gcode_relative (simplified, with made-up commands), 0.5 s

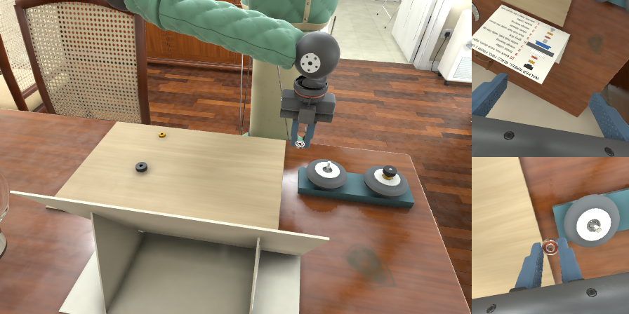R 802 -10 129, -1 0 -100, 11 99 0, 21. L 934 76 512, 30 -33 -90, 5 94 -33, 110. Camera 1414 -126 578, -77 -5 -64, -7 100 1

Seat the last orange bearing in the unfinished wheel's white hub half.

T1 G91 G1 X15.1 Y69.4 Z0.6 A0.0 B0.0 C0.0 S15.0
T2 G91 G1 X0.1 Y0.6 Z-0.1 A-0.1 B0.0 C0.0 S110.0
